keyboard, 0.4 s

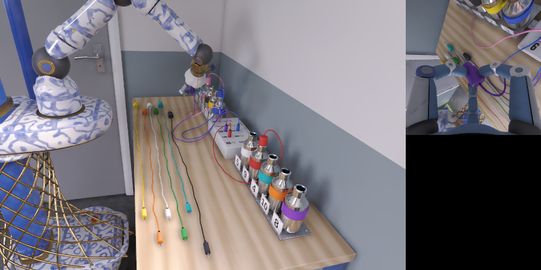R -30 366 1103, -16 75 64, 18 66 -73, 26, tips 0 -22 131, 19 9 131, -18 9 131. Base. Camera 559, 3 47 88, 100 -6 0

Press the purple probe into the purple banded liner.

> d33 r32 s94 x15 middle 0 2 0
